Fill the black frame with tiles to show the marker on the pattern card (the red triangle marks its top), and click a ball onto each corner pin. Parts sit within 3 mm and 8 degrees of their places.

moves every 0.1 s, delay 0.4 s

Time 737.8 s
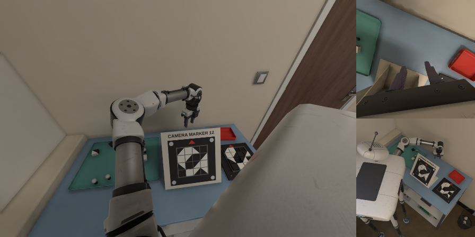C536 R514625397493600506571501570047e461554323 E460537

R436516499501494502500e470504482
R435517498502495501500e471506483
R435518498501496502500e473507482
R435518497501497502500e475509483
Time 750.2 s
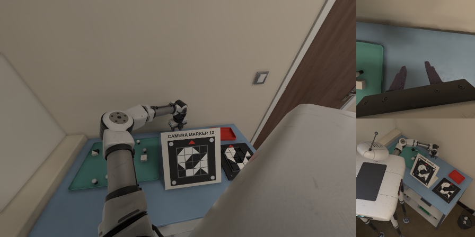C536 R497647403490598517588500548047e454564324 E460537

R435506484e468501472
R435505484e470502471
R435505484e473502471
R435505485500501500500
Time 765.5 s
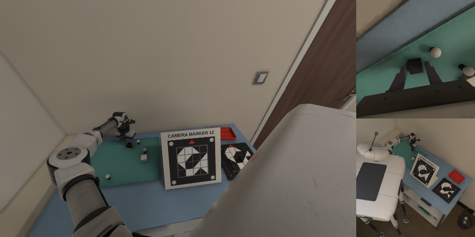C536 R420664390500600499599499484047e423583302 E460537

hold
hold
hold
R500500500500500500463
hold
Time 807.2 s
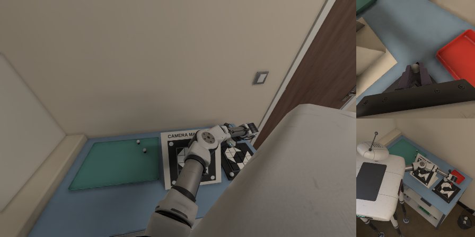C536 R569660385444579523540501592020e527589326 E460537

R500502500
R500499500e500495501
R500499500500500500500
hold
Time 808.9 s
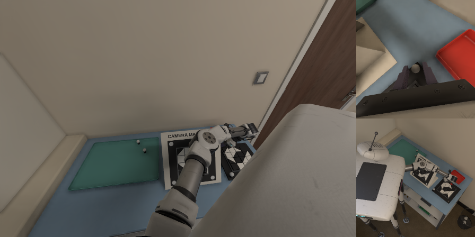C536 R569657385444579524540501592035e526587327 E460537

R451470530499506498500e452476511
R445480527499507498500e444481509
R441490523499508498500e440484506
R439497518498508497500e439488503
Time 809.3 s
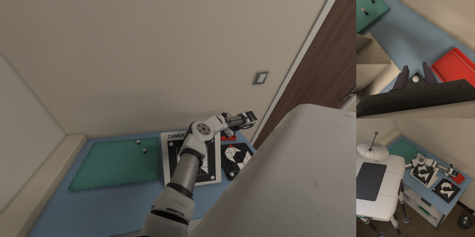C536 R559640394446580525543501590035e517576330 E460537

R437503514498508497500e438492499
R436508510498509497500e438494495
R436512506498509497500e440496491
R437514504498508497500e443498487
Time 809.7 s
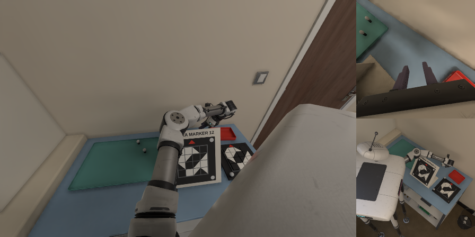C536 R539634403451582529552501586035e499570333 E460537

R437515501498508498500e446501484
R437516499497508498500e448503481
R437516496497507497500e450503478
R437516494498506497500e453504476
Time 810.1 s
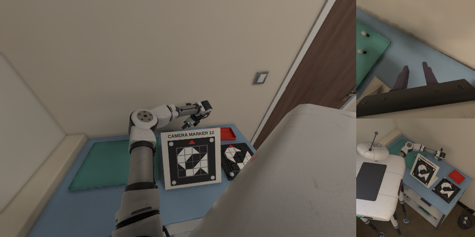C536 R512638407459585532562501578035e473568331 E460537

R437516492498507498500e455504473
R437514491498507498500e458504471
R437512488498506498500e461504470
R437510486498505499500e464503468
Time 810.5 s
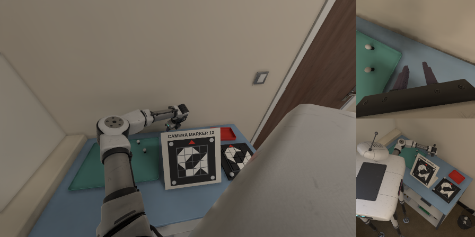C536 R482646406467588533571501570035e445569320 E460537

R438508485498504499500e468502468
R441509484499504499500e472501469
R451508486499503499500
R466507490
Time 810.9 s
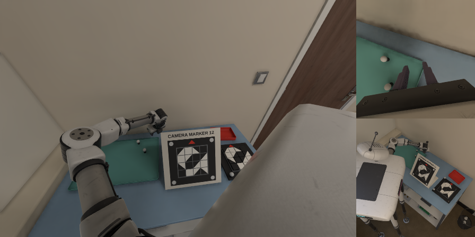C536 R456651402472590533577500563035e429570307 E460537

R482505494
hold
R499500499
R500500500
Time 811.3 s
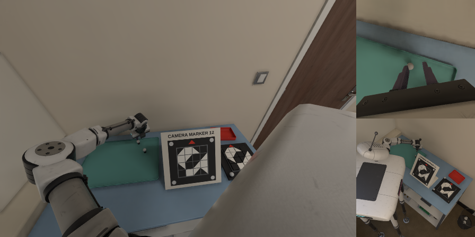C536 R435654396475591533580500560035e419571296 E460537

hold
R500504500
R499511500
R499515500
R500515500
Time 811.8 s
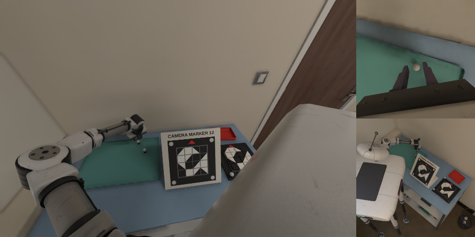C536 R433655395475591533580500560035e418572295 E460537

R500513500e501505502
R500510500e501504502
R500505500e501502502
hold
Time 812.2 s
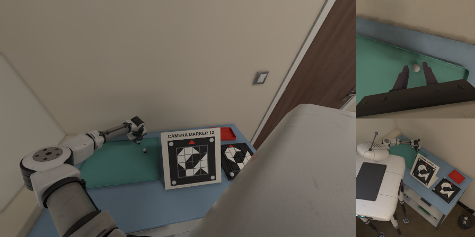C536 R433660395475591533580500560035e418575296 E460537

R500500500
R500500500500501500465
hold
R500500500500500500500
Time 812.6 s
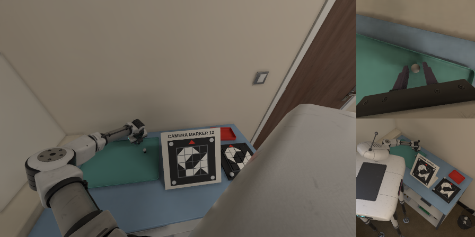C536 R433663395475591533580500560035e419576296 E460537

hold
hold
hold
hold
hold
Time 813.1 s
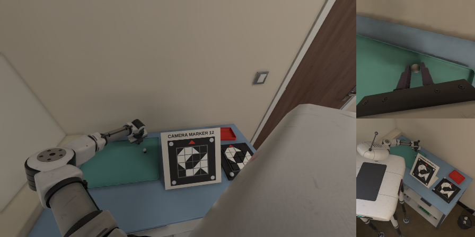C536 R433663395475591533580500560021e419576296 E460537

R500490500
R503479501500501500500
R516469507500505500500e504484503
R533466512500510500500e509480508
R548472515500512500500e514485515
R556482515500513500500e517492519
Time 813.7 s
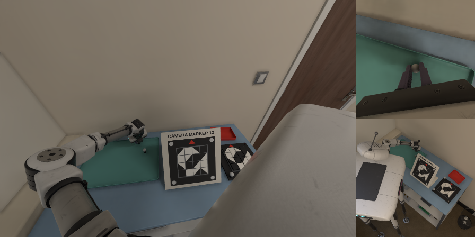C536 R433660395475591533580500560020e418574296 E460537

R560490515500514500500e520499523
R561494514500514500500e521501523
R561496513500514499500e522503523
R561496513500514499500e524503523
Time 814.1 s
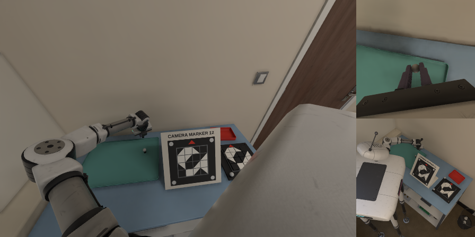C536 R445649400479591536587500550020e422569299 E460537

R561496513500515500500e527501523
R561496512500515500500e528502522
R561496510500515500500e528505521
R561496509500515500500e530504520
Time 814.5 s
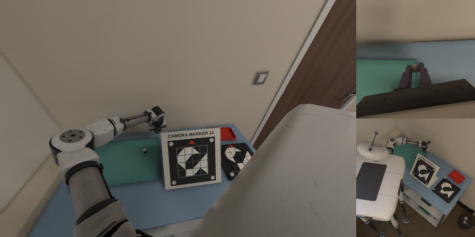C536 R474645406488591540596500529020e433569311 E460537

R562495509501515500500e532502519
R562495508501515500500e533504518
R562495506500514499500e534506517
R562496504500514499500e536506516
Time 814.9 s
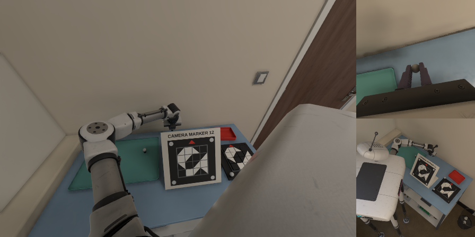C536 R497644410496591541600500510020e442570318 E460537

R562496502500514500500e538505514
R563496500500514500500e541504513
R563496498500513500500
R562497496501511500500
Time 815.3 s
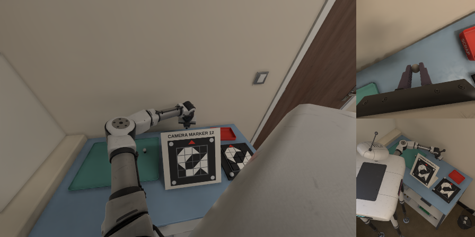C536 R523642413505591541599500488020e457572326 E460537

R562499493501510500500
R563500490500509499500e544503504
R563501487500507499500
R562502485501505500500
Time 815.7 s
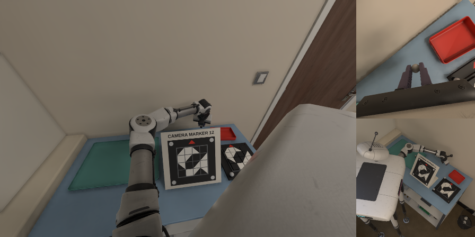C536 R549640413513591539595500469020e474574332 E460537

R561505483500503500500
R560506481500502500500e550505493
R559511479500500500500e551506489
R556516477501498500500e551509487
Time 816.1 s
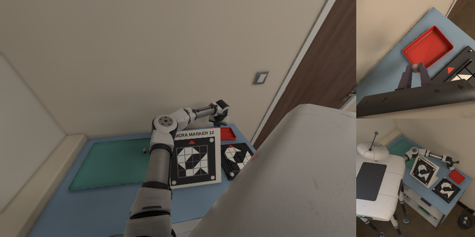C536 R576640409518591537590499457020e493576333 E460537

R550522477501496500500
R543524479501495500500
R531520484500496500500
R519513489
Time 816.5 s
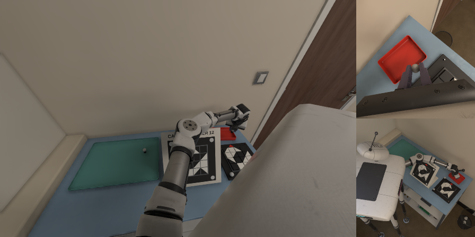C536 R601643401519591536589500454020e514579331 E460537

R508506495500499499500
hold
hold
R500505500
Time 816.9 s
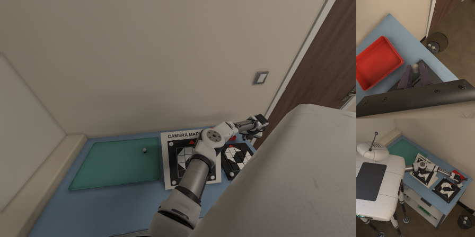C536 R620653392516591538591501460020e534586323 E460537

R501510500
R501511500
R500509500
R500507500
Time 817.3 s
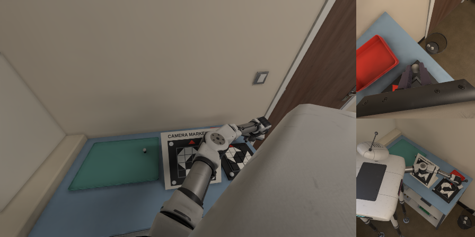C536 R621654391517591538592500460020e535587323 E460537

R500505500
hold
hold
hold
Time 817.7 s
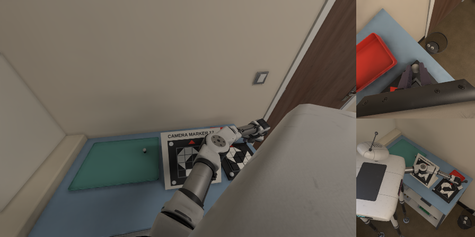C536 R621658391517591538592500460020e535589322 E460537

R500504500
R500507500
R500507501
R500505501
R500505501
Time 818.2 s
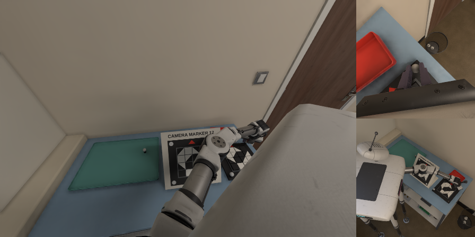C536 R621659391517591538592500460020e536590322 E460537

hold
R500505501
hold
hold
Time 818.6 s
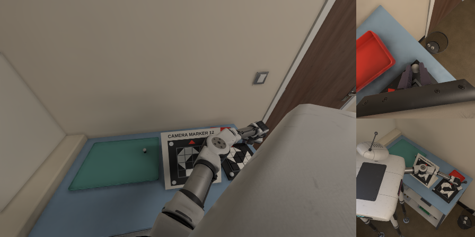C536 R621661391517591538592500460020e536591322 E460537

R500502501
R500499500
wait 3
R500499500500500500515
hold
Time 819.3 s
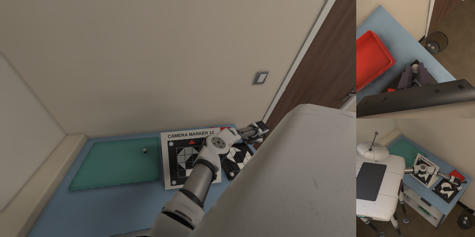C536 R621661391517591538592500460020e536591322 E460537

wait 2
R500500500
hold
R500494500
R500484501e500489502
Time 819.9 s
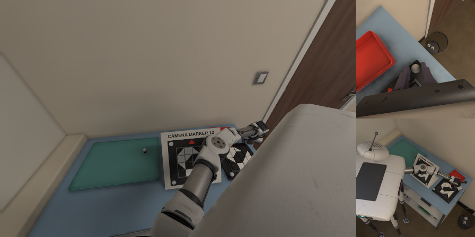C536 R621661391517591538592500460035e536590322 E460537

R492473506500502500500e489482507
R478466514499504501500e477479512
R460467521498506501500
R449474521497507501500
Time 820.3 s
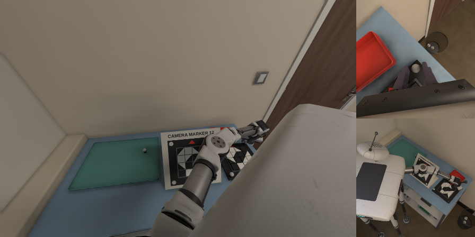C536 R621659391517591538592500460035e535590322 E460537

R442479519496507502500
R439485515496507502500e447490514
R437490511496507502500e445489510
R434494507495506503500e446491506
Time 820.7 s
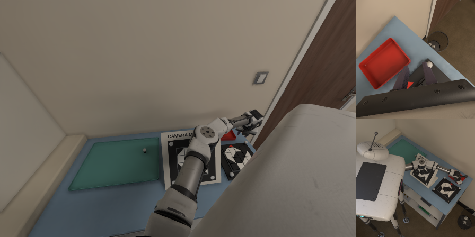C536 R607645398518592535588500453035e520581329 E460537

R433498503494504504500e448496502
R434500501495503503500e448496499
R434503497495503503500e448498496
R433506494495502504500e450498493
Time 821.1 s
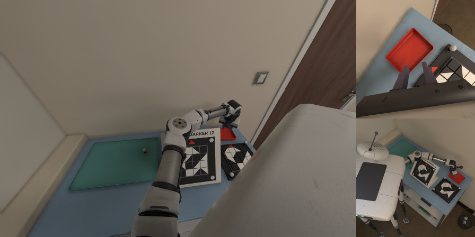C536 R580640403518594527583500445035e497577333 E460537

R433508492494501504500e452499490
R434509490494500504500e453500487
R435510487495500504500e454500485
R435511486495499504500e456501483
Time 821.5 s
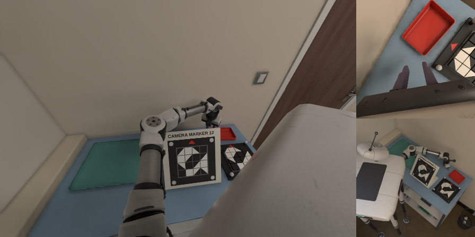C536 R552641402515597520581500441035e475575332 E460537

R435511485495498503500e458499481
R436511483495497503500e459501479
R436510482495497503500e461500477
R437510482496497503500e464498476
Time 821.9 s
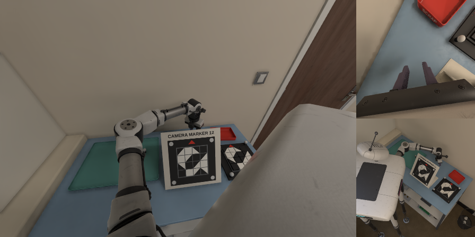C536 R528644398510598514581500441035e460575328 E460537

R436510482496496503500e466500475
R436508481496495503500e468499474
R437506481496494502500e469497471
R437505481496494502500e472497471
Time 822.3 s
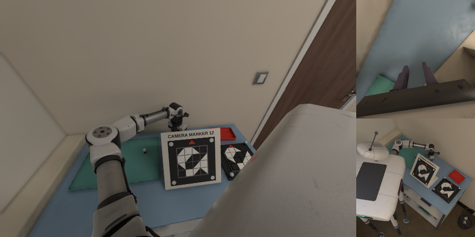C536 R498649390506600507583499445035e438575316 E460537

R438505481497493502500e474499471
R441507482497493502500e477501472
R452508485498494501500e483501478
R467508490498496501500
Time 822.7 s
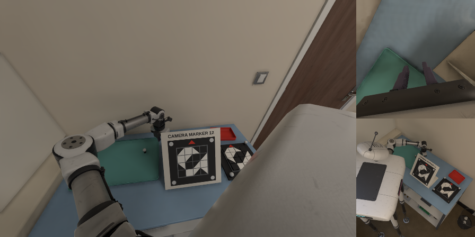C536 R471652383502600502588499452035e425574304 E460537

R482505495499498501500
R493502498
hold
hold
